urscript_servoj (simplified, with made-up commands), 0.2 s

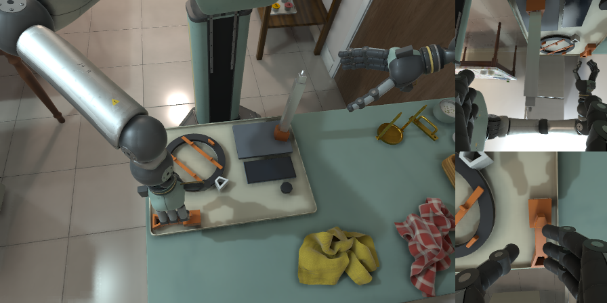R joints 97 48 -109 90 -72 8 140, 564 -301 90, 0 7 -100, 99 -14 -1, 28, tips 0 -24 145, 23 22 147, 0 22 146, -23 22 147. L joints 106 65 -108 107 -52 57 -50, 441 172 278, -30 -79 -53, 93 -36 0, 126, tips 0 76 145, 23 -74 147, 0 -74 147, -23 -74 147. Torso joints 734. Base. Camera 827 -274 806, -46 17 -87, 28 96 4
right: servoj([1.6882, 0.8293, -1.9098, 1.5671, -1.2643, 0.1311, 2.4522])
right: rq_move(199)
right: set_thumb([0.000, -0.024, 0.145])
right: set_index([0.023, 0.022, 0.147])
right: set_middle([0.000, 0.022, 0.146])
right: set_ring([-0.023, 0.022, 0.147])
left: servoj([1.8517, 1.1361, -1.8769, 1.8671, -0.9146, 1.0033, -0.8807])
left: rq_move(0)
left: set_thumb([0.000, 0.076, 0.145])
left: set_index([0.023, -0.074, 0.147])
left: set_middle([0.000, -0.074, 0.147])
left: set_ring([-0.023, -0.074, 0.147])
set_torso([0.734])
set_base([0.000, 0.000, 0.0000])

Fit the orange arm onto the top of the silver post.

right: servoj([1.6821, 0.7893, -1.9749, 1.4901, -1.2440, 0.1093, 2.4452])
right: rq_move(198)
right: set_thumb([0.000, -0.023, 0.145])
right: set_middle([0.000, 0.021, 0.146])
right: set_ring([-0.023, 0.022, 0.146])
left: servoj([1.8494, 1.1366, -1.8774, 1.8682, -0.9125, 1.0014, -0.8816])
set_torso([0.736])
set_base([0.000, 0.000, -0.0002])
